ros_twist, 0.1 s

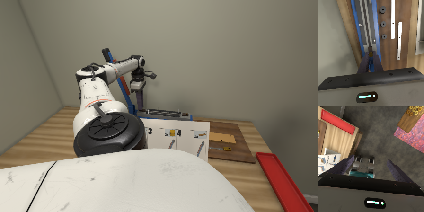R 435 -72 460, 0 0 -100, 0 -100 0, 128. L 108 797 123, 0 0 -100, -35 -94 0, 15. Base. Head 80 32. Camera 86 88 566, 15 83 -53, 98 -18 0

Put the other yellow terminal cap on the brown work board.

right_twist: {linear: {x: 0.000, y: 0.000, z: 0.000}, angular: {x: 0.00, y: 0.00, z: 0.00}}
right_gripper: {position: 0.128}
left_twist: {linear: {x: 0.028, y: -0.015, z: 0.101}, angular: {x: 0.01, y: 0.00, z: -0.35}}
left_gripper: {position: 0.000}
cmd_vel: {linear: {x: 0.000, y: 0.000}, angular: {z: 0.00}}
head: {pan: 0.00, tilt: 0.00}
